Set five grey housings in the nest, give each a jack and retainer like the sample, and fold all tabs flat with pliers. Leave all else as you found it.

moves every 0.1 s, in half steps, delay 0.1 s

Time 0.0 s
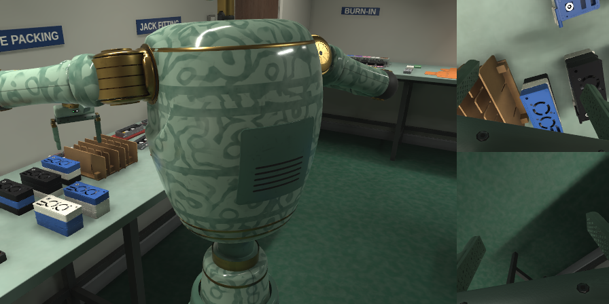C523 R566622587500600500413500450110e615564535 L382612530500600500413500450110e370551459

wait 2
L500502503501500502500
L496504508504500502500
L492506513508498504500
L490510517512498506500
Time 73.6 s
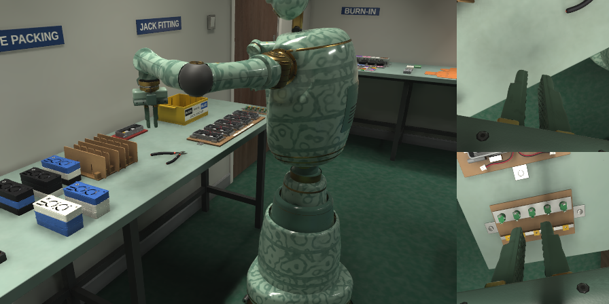C523 R534622755500600500411500546018e605559740 L434607561500600500596500529014e477553502

R551548495500504500500
R562564494
R555556494498502501500
R539538496
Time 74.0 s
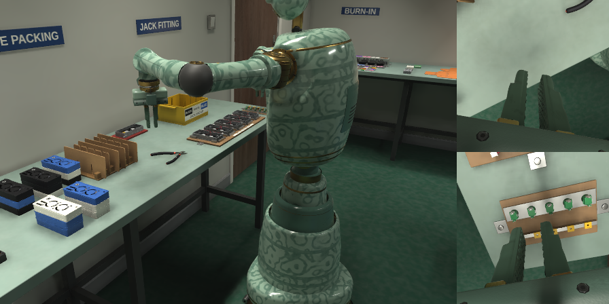C523 R544632754500600500412500548018e613560738 L434607561500600500596500529014e477553502

R520520497500502500500
hold
hold
hold
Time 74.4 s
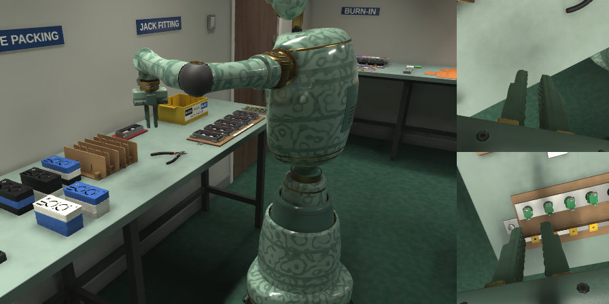C523 R549637753500600500413500549018e617560737 L434607561500600500596500529014e477553502

R500504497
R499512496
R502522493
R501528492502500499500
R501530492
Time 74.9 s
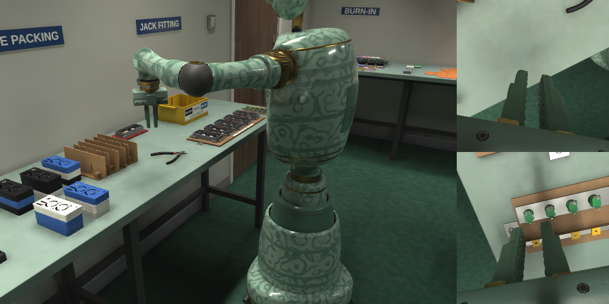C523 R549640752500600500413500549018e616561737 L434607561500600500596500529014e477553502

R501526494
R500518497
R502512499
hold
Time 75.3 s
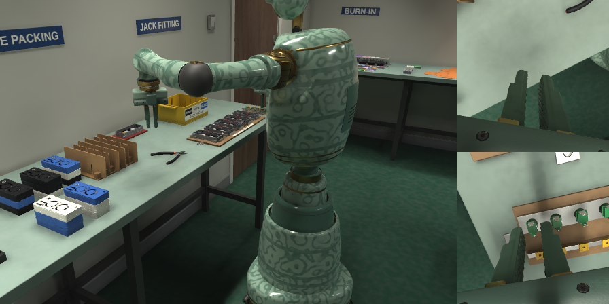C523 R549646751501600500413500549018e615562737 L434607561500600500596500529014e477553502

hold
hold
R500498500500500500482
hold
hold
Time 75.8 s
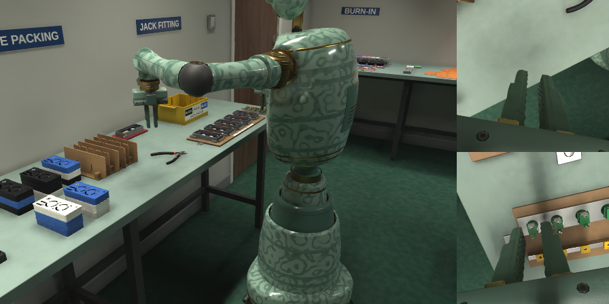C523 R550646751501600500413500549011e615562737 L434607561500600500596500529014e477553502

hold
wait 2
R502492499
R502484499
R499474496500506500500
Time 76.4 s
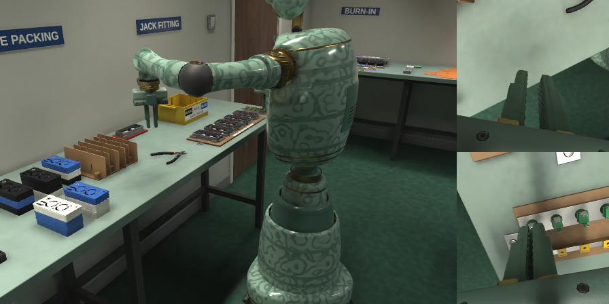C523 R550645751501600500413500549003e615562737 L434607561500600500596500529014e477553502

R496466491497516500500
R492466479494532502500
R486470468494550505500
R484478462495560506500
